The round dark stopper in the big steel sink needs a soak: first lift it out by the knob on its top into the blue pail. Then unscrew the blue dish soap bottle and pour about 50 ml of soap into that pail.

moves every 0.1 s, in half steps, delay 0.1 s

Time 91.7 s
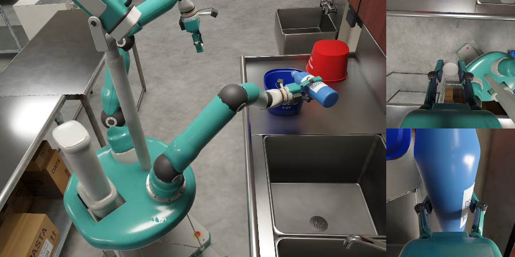C543 R608700514597499524497400508068e517658454 L492660546520598502493503400032e418637531

R498494498
hold
hold
hold
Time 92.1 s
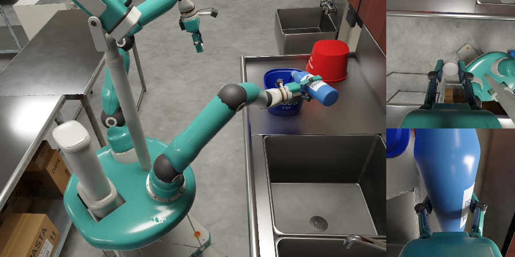C543 R608699514597499524496401510068e517658453 L492660546520598502493503400032e418637531

hold
hold
hold
hold
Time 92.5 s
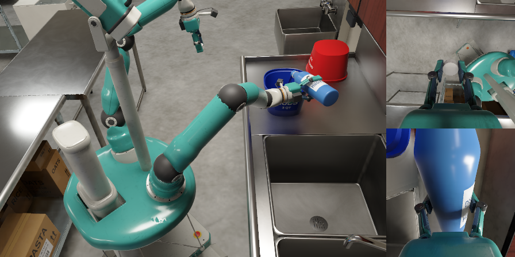C543 R608699514597499524496401509068e517658453 L492660546520598502493503400032e418637531

R500510498513500506500
R499522496528500512500
R499526496534500513500
R500522498534500513500
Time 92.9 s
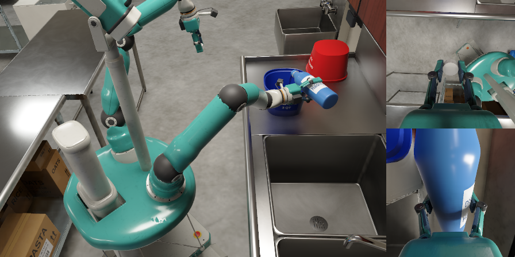C543 R608702514597500524500400500068e517658454 L492660546520598502493503400032e418637531

R498518500532500513500
R496516503532500513500
R495514507532500513500
R494510511532500513500
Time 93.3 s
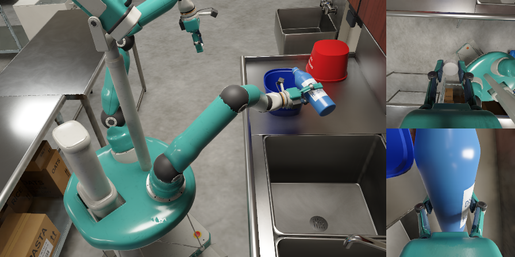C543 R608707514597504525510404475068e518660454 L492660546520598502493503400032e418637531

R492494513532500511500
R490478516532500511500
R491464518532500513500
R491460520530500512500
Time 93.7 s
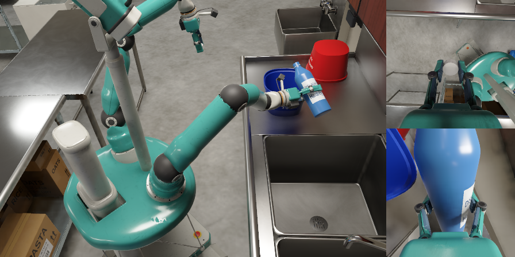C543 R607707517596507526519414453068e518659455 L492660546520598502493503400032e418637531

R492472513519500507500
hold
hold
hold
